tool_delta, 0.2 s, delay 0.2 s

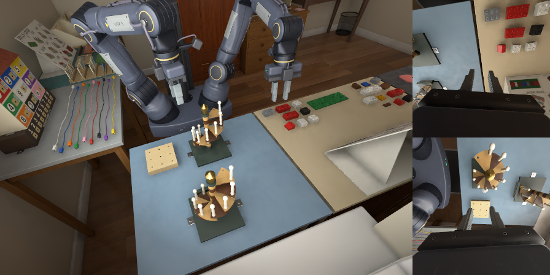R -123 345 513, 0 100 0, 44 0 -90, 38. L 236 440 601, 3 98 -20, 99 0 12, 32. Base. Camera 1363, -7 72 69, 100 9 0

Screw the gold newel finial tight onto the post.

R452482495500500500500 L500500500
